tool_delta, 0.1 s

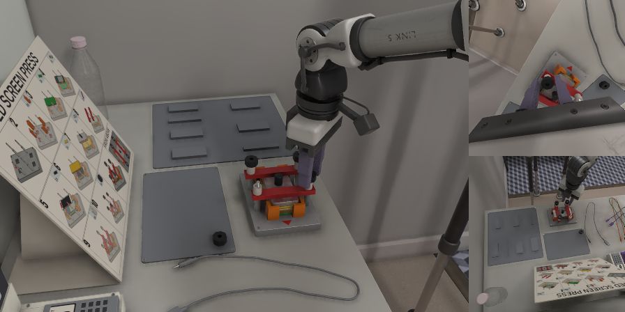R 126 437 578, 0 100 0, -55 0 -84, 31. Base. Camera 1268, 0 57 82, 100 0 0

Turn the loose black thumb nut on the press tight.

R500500500500500498501 B500500500
